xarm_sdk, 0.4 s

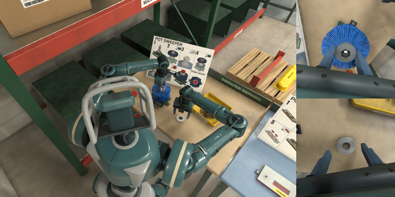R 451 -127 47, -1 1 -100, -1 -100 -1, 74. L 545 44 124, -1 0 -100, -99 11 1, 48. Base. Camera -258 -232 1064, 57 26 -78, 40 -92 -2
right.set_servo_cartesian([451.0, -127.3, 47.0, -179.4, 0.9, -0.4])
right.set_gripper_position(574)
left.set_servo_cartesian([545.3, 43.6, 124.3, 179.7, 0.1, -96.5])
left.set_gripper_position(370)
base.move(0.0, 0.0, 0.0)

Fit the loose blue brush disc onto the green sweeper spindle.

right.set_servo_cartesian([450.9, -127.3, 47.0, -179.4, 0.9, -0.4])
left.set_servo_cartesian([545.4, 43.7, 113.2, 179.7, 0.1, -96.5])
left.set_gripper_position(293)
